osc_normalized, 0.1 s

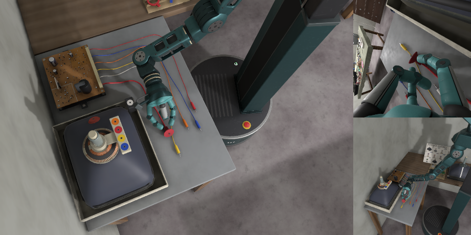R 389 332 46, -21 71 -67, 19 -64 -74, 32, tips 0 30 106, 19 11 152, -19 11 152. Base. Camera 434 658 1066, -8 -32 -94, -99 9 5

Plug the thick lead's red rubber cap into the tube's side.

[-0.006, 0.023, -0.030, 0.000, 0.000, 0.000, 0.58, 0.000, 0.000, 0.000, 0.000, 0.000, 0.000, 0.000, 0.000, 0.000, 0.000, 0.000, 0.000]
